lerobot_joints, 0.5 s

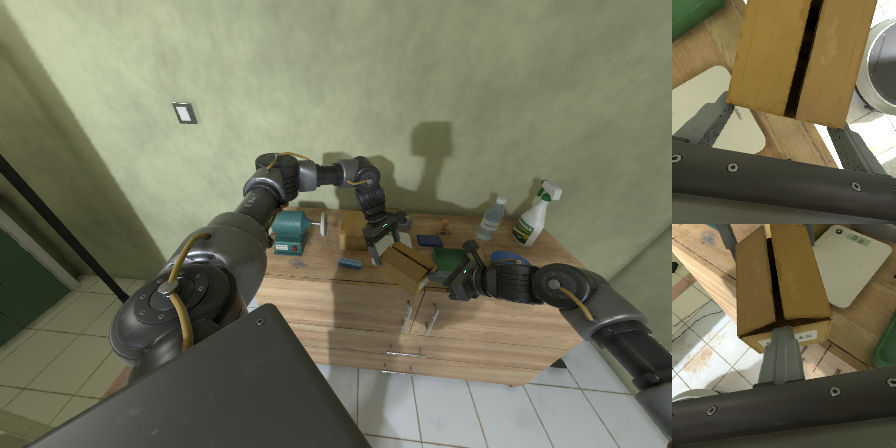R joints 74 -7 -75 55 -50 5 -131, 587 223 941, 3 78 -62, 100 3 9, 0. L joints 89 54 -96 80 -65 19 -149, 586 380 919, 12 -42 -90, -99 -5 -11, 97. Torso joints 727. Camera 106 68 1438, 51 62 -59, 77 -63 0
{"right_j1.pos": 73.9, "right_j2.pos": -7.2, "right_j3.pos": -75.0, "right_j4.pos": 55.0, "right_j5.pos": -50.0, "right_j6.pos": 4.8, "right_j7.pos": -131.1, "right_grip.pos": 0, "left_j1.pos": 89.3, "left_j2.pos": 54.1, "left_j3.pos": -95.9, "left_j4.pos": 80.0, "left_j5.pos": -65.4, "left_j6.pos": 19.5, "left_j7.pos": -149.1, "left_grip.pos": 88, "t1.pos": 726.9}

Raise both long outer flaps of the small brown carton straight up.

{"right_j1.pos": 74.9, "right_j2.pos": -8.2, "right_j3.pos": -74.7, "right_j4.pos": 54.5, "right_j5.pos": -50.4, "right_j6.pos": 4.6, "right_j7.pos": -130.2, "right_grip.pos": 0, "left_j1.pos": 89.3, "left_j2.pos": 54.2, "left_j3.pos": -95.9, "left_j4.pos": 80.0, "left_j5.pos": -65.4, "left_j6.pos": 19.5, "left_j7.pos": -149.1, "left_grip.pos": 84, "t1.pos": 726.9}
